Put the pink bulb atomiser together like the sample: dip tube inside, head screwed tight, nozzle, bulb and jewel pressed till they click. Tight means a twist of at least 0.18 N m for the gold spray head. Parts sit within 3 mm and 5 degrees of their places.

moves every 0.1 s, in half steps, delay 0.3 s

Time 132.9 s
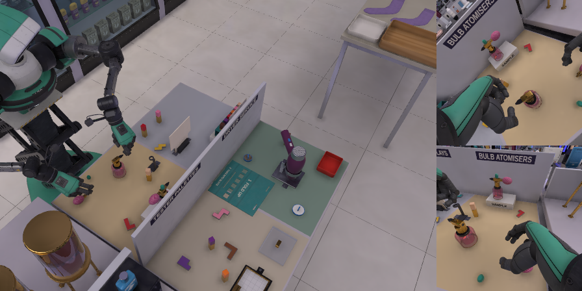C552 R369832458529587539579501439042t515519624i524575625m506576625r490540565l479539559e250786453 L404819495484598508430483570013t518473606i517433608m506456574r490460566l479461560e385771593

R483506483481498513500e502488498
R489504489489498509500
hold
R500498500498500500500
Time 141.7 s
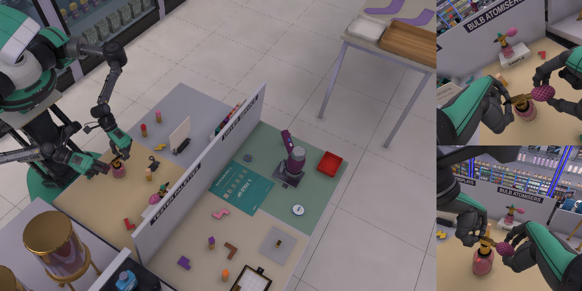C552 R389824476556581518575460447021t510527624i524565624m500561625r490543556l478542551e262792454 L401830491490598481411500545000t514464605i519444608m507455562r490457556l478459551e387777598

L483500485
L483500485500500502500
hold
hold
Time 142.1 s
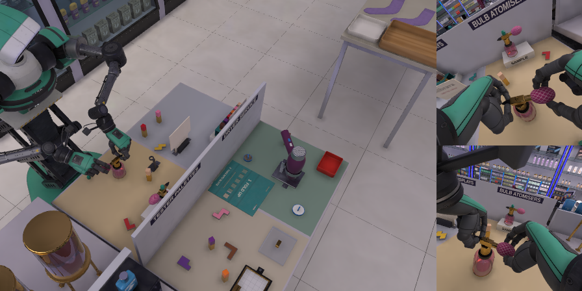C552 R389824476556581518574460446022t509527624i523565625m504563626r490543556l478542551e262792454 L401830491492598480409500540000t512464605i519444608m507455562r490457556l478459551e387776597

R505502516t510536486i498485495 L489500491498518500500
R499502510t509533487i498487495m501482491 L494500498498534500500t507485491i504517489
R496500506t509531489i498487496m501483492 L500500502500538500500t506486492i503516490
R494500500t508530489i498488496 L504500506500536500500i503515490
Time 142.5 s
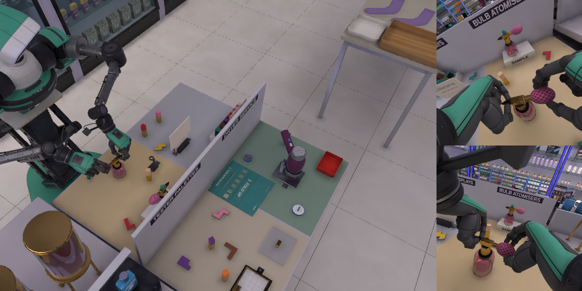C552 R389824476556581518574460446022t509527624i523565625m504563626r490543556l478542551e262792454 L401830491490597480410500544000t513464605i519444608m507455562r490457556l478459551e387776598

Rt506529490m502485493 L504500506500522500500t504487493i503514491
Rt505528490i498488496 L502500504500508498500
Ri498489497m501486494 Lt502487493
Rt502521494i498492498m500489496
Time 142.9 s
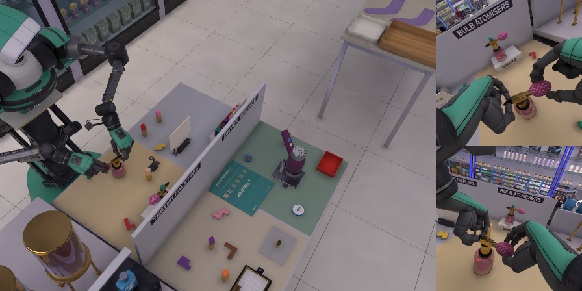C552 R388824476557580520575460447022t512527624i524565625m505562626r490543556l478542551e261792454 L401830492486597482423500563000t516465605i519444608m507455562r490457556l478459551e389778602

Rt501515496i499494498m499492497 Lt501490495i502510494
Rt500505499i499498499m500497499 Lt501497498i501504498
Rt500499500i500500499m500500499 Lt500501500i500499500
Ri500501500m500501500
Rt500499500i500501500m500502500 Lt500502500i500499500
R500500500t500498500i500502501m500502500 Lt500503500i500498500
Rt500495499i500506500m500507499r500499501l500499501 Lt500506501i499493499m500501502r500501501l500501501
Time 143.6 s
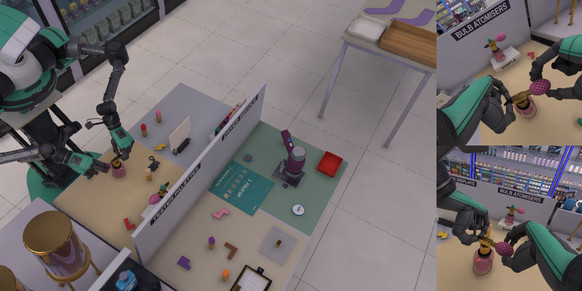C552 R388824476557580519575460447027t512524624i525568625m506564626r490543556l478542551e261792454 L401830492486598483423501564003t517466606i519442608m507455562r490457556l478459551e389778603

Rt501491499i499512500m500513499r500499502 Lt500508501i498490499m500501506r500500503l500501504
Rt502491500i499511500m500513500r500498506l500499504 Lt500504500i498493499r500502506l500501503
Rt502494501i499506500m500508500r500499504 Li499497500m500500506r500501503l501501506
Ri500501500r500497504l501499506 Lm500500506r500503504
Rt501500500r500498503l501500503 Lr500502503l501501504
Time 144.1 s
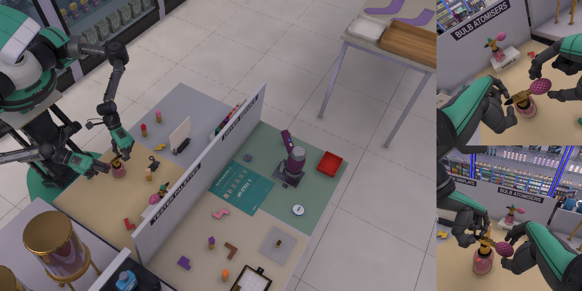C552 R388824476556580519575460447043t513518624i524577625m506574625r490542557l478541552e261792454 L401830492486598483423501564013t517473607i517434607m507456566r490457558l478460554e389778603

Rr500499503l500500503 Li500501500m500500503r500501503l500500502
Rl500500502 Lr500500502
Rr500501502
Lm500500501r500500502
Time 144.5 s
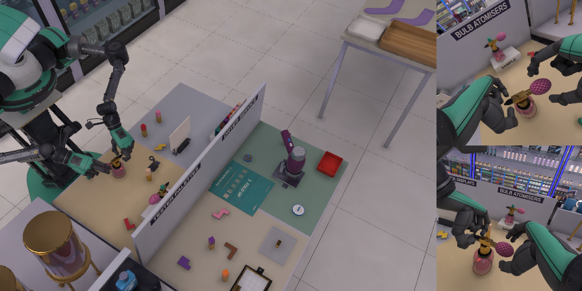C552 R388824476557580519575460447051t515514624i524580625m506579625r490539563l478540557e261792454 L401830492486598483423501564014t517473606i517433607m507456573r490461564l479461559e389778603

Rl501499501 L500496500r500499501
Rr500500501 L504474504
R498498500 L505450508e500472506
R490486497 L503440508502500502500
R482474495 L500442504
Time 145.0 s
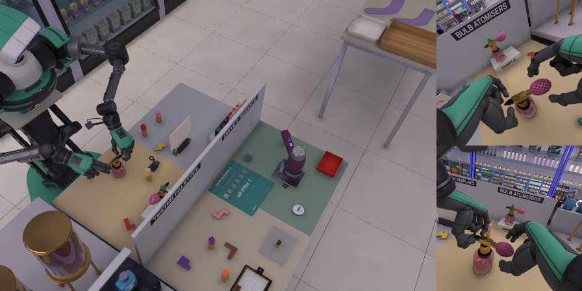C552 R388824476556580520575460447050t515514624i524580625m506579625r490540566l479539560e261792454 L402826493486597482423501564014t517473606i517433607m507456574r490460566l479461560e389777603

R480470493 L500462500500500500500
R482472495
R490484495
R498494500 L500500500
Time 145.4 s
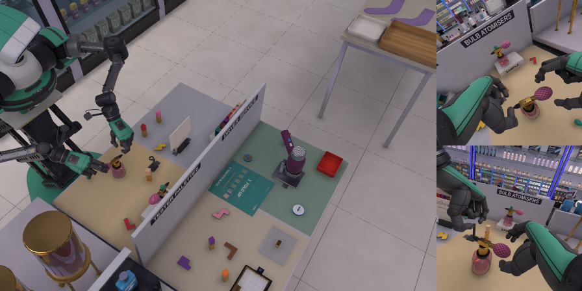C552 R385820475557580519575460447051t515514624i524580625m506579625r490540566l479539560e257790453 L402816493486597483423500564014t517473606i517433607m507456574r490460566l479461560e388772604

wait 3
Rt500497501i499504501m500495498
Rt500489502i497512502m499479488
Rt500481500i494520500m499467469
Rt501479498i494520497m500472460
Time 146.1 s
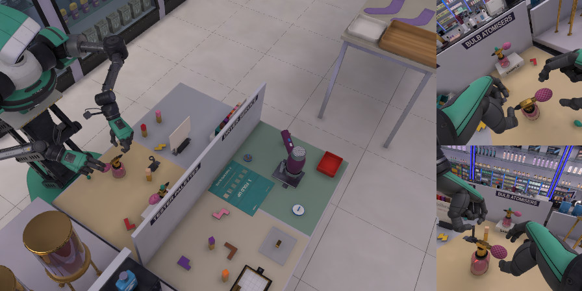C552 R384818474557580519575460447051t515513624i524581625m506578625r490540566l479539560e256789453 L402816493486598483423500564014t517473606i517433607m507456574r490460566l479461560e388772604

Rt500484497i494513497m501486467
Ri497506498m501499483
Rm501499491
Rt500499500m500500495
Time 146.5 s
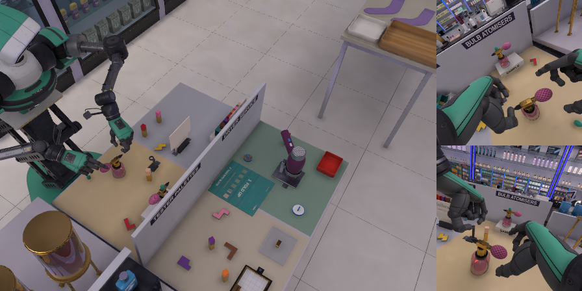C552 R384818474557580519575460447065t515493624i518602625m505545588r490540566l479539560e256789453 L402816493486598483423500564014t517473606i517433607m507456574r490460566l479461560e388772604

Rm500499497
R498498500t500507502i499494502
R494492502497504508500t500512502i499487502
R490488505495506516500t500511501i500484501
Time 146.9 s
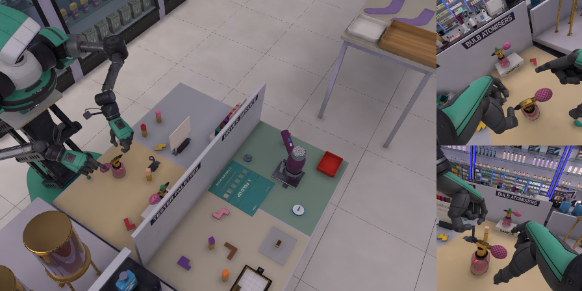C552 R384818475557580519575460447072t515487623i515606624m506544575r490540566l479539560e256789453 L402816493486598483423500564014t517473606i517433607m507456574r490460566l479461560e388772604

R481488511494510526500t500511500i500489500
R473492514494512532500t500510500i500491500
R469502516492512536500t500511500i500489500
R467516514492514536500t500511500i500489500e534476502
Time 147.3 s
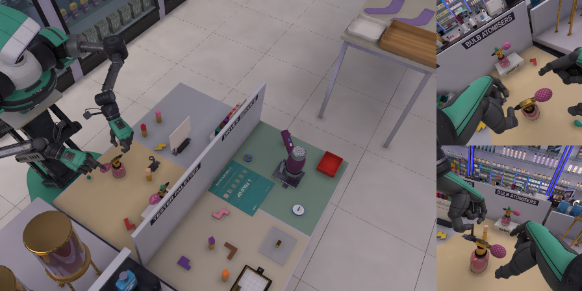C552 R381816475548586515576467445051t515501625i515589625m506543574r490540566l479539560e258786453 L402816493486598483423500564014t517473606i517433607m507456574r490460566l479461560e388772604

R467534514492514536500t500510500i500489500
R469552514494512536500t500509500i500488500
R471570514496512534500t500509500i500494500
R475584512496512532500t500509500i500494500
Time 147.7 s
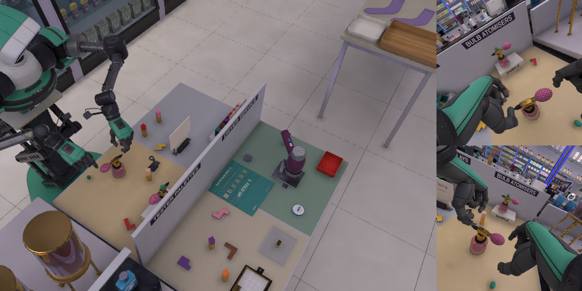C552 R374819478528596506577481439033t515512625i515578626m506543574r490540566l479539560e264782453 L402816493486598483423500564014t517473606i517433607m507456574r490460566l479461560e388772604

R482572507494510524500t501503499i501493499r500501500
R490552505497506516500t500501500i500498500e522506503
R496526504499502508500t500501499i500498499
Rt501511498i501492498m500500498r500500499l500500498
